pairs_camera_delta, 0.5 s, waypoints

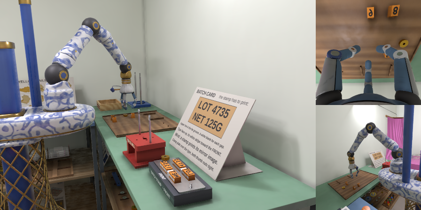R -192 11 1709, 3 98 18, 24 -18 96, 44, tips 0 -30 147, 26 15 147, -26 15 147. Base. Camera 422, -3 -98 -18

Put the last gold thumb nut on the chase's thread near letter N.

position x=-28 y=+11 z=+101 rotation rx=-0.4 ry=-30.4 rz=-5.7 grip=+1 thumb thumb_x=+0 thumb_y=+0 thumb_z=+1 index index_x=+0 index_y=+0 index_z=+0 middle middle_x=-1 middle_y=+0 middle_z=+0 | base forward=+0 left=+0 turn_left=+0.0
